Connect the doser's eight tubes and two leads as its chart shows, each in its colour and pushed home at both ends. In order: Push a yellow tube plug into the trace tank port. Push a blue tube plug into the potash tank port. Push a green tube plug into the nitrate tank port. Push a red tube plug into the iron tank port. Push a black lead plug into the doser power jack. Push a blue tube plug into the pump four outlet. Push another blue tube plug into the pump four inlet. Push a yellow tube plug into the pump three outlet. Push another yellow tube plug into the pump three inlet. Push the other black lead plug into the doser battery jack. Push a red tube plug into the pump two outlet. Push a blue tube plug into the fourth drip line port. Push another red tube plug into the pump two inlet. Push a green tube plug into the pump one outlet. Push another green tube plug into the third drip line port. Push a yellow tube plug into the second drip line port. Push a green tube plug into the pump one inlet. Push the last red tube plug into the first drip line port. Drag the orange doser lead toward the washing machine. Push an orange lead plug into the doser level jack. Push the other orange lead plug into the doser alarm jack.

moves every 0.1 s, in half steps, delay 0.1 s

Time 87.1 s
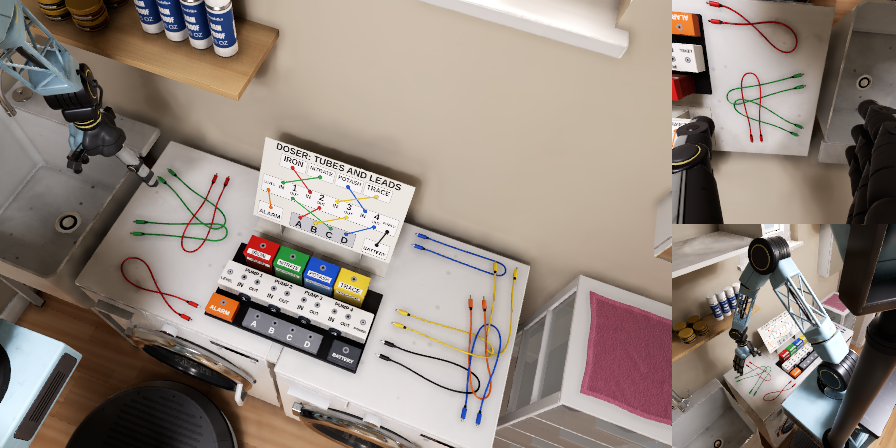C562 R377763427500600501405499532152t500408676i530590678m500590678r470590678e386595369

hold
Ri500503499r500503499
Ri500513494r500513494
Ri500520490r500520490
Ri500527483r500527483
Ri500521485r500521485
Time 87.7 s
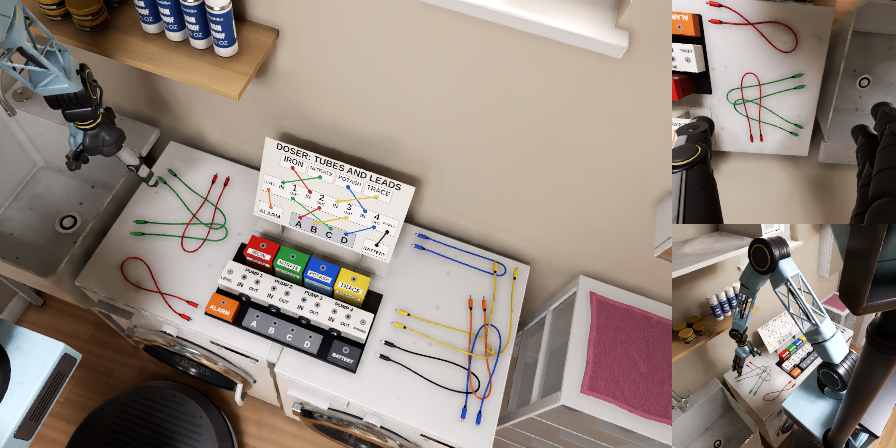C562 R377763427500600501405499532152t500408676i530606671m500590678r470606671e386595369

Ri500514489r500514489
Ri500507494r500507494
hold
hold
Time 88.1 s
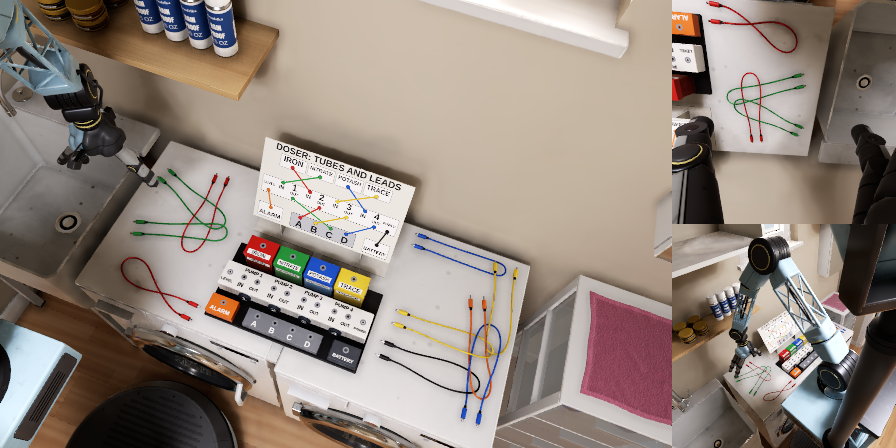C562 R377763427500600501405499532152t500407676i530624657m500590678r470624657e386595369

R500504500
R500516500e500516500
R500532500e501534498
R500546500e500546500
R500554500e499550506
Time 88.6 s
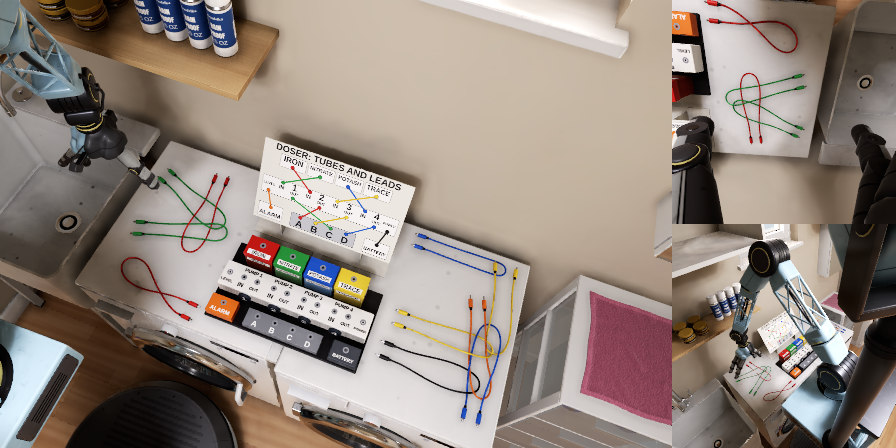C562 R377767427500600501405499532152t500407676i530624657m500590678r470624657e386598369

R500552500e499548506
R500544500e500544500
R500542500e500542500
R501542498e500542500
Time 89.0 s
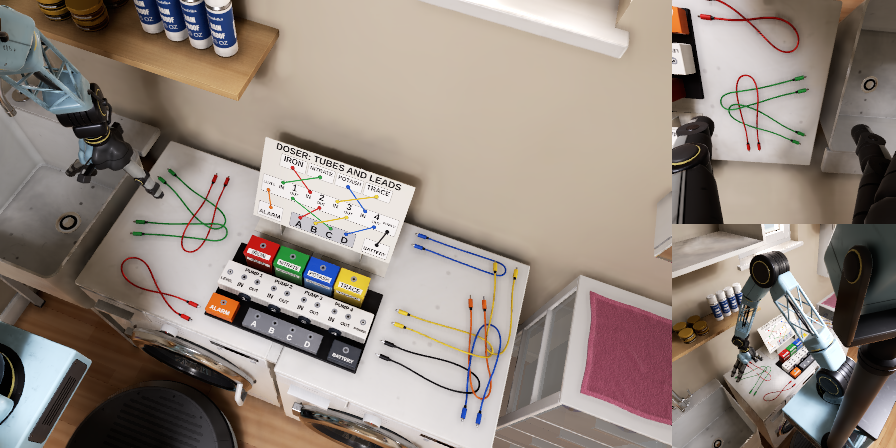C562 R376779427500600501405499532152t500407676i530624657m500590678r470624657e386611370

R500540500e499540497
R500536500e500540496
R500528500e500534491
R501514498
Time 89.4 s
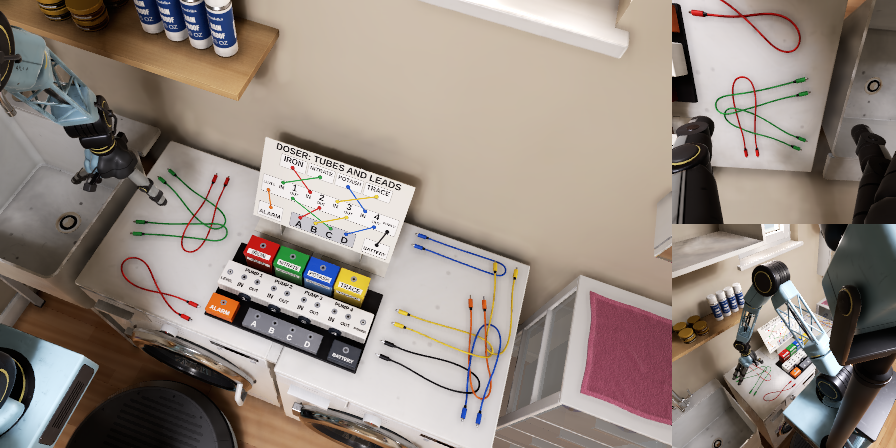C562 R376786427500600501405499532152t500407676i530624657m500590678r470624657e386617370

hold
R500500500
hold
hold
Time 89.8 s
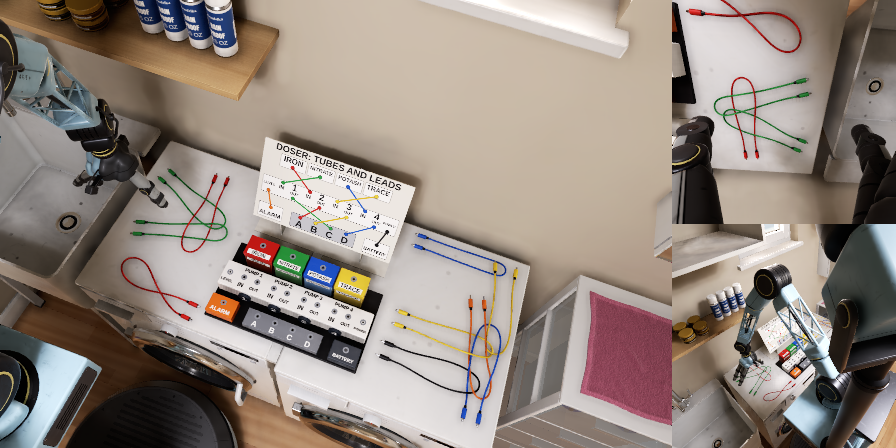C562 R377788427500600501405499532152t500407676i530624657m500590678r470624657e386619369

hold
B500500497
B499500492
B497500486
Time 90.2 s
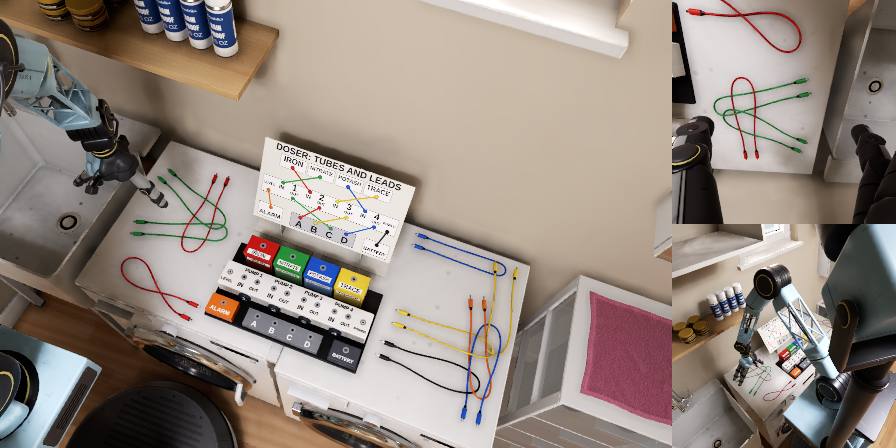C562 R377788427500600501405500533152t500407676i530624657m500590678r470624657e386620369

B496500479
B496500473
R503500499 B495500467
B494500461
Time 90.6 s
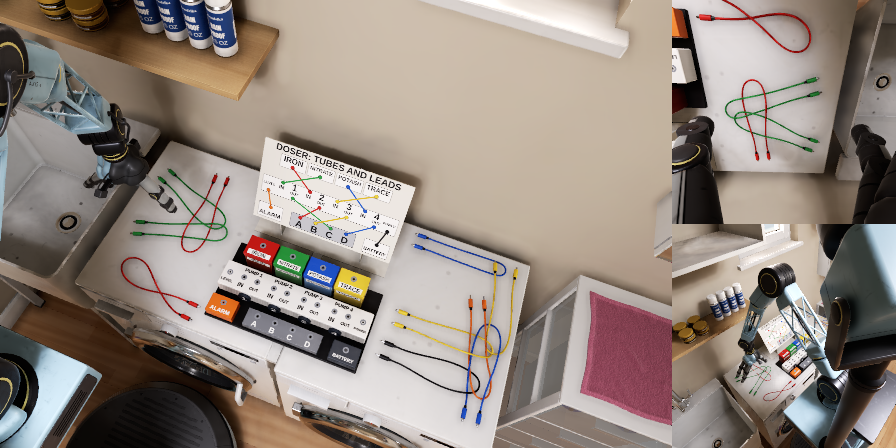C562 R386788423500600501408500539152t500407676i530624657m500590678r470624657e393619364

B493500455
B492500450
R502500501 B491500446
B490501441
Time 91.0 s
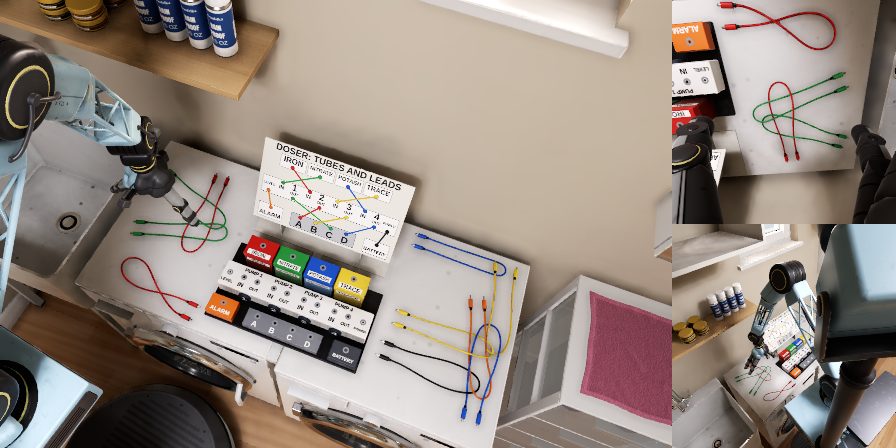C562 R402788416500600501413500549152t500407676i530624657m500590678r470624657e401619358

R501500498 B490501436
B489501432
R501500498 B488501429
B488501426
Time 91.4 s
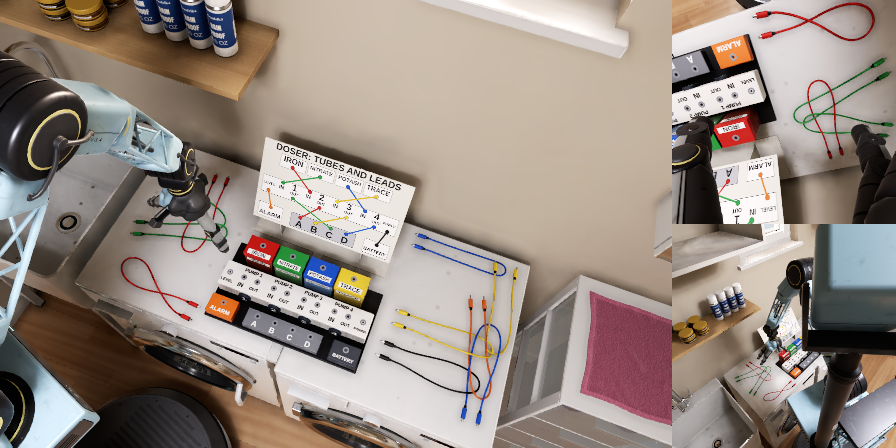C562 R426788401500600501423500564152t500407676i530624657m500590678r470624657e413620344

B488501423
B487501421
B487501419
B487501418
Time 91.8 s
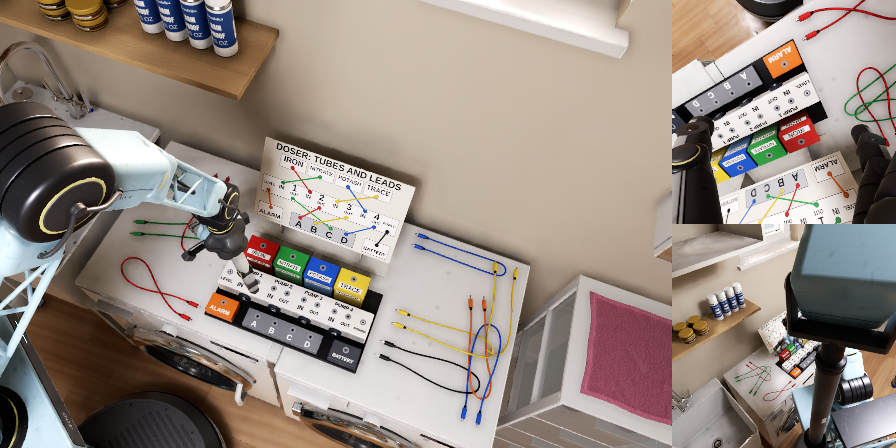C562 R450788377500600501440499580152t500407676i530624657m500590678r470624657e425620324

B486501417
B486501417
B487501416
B487501417
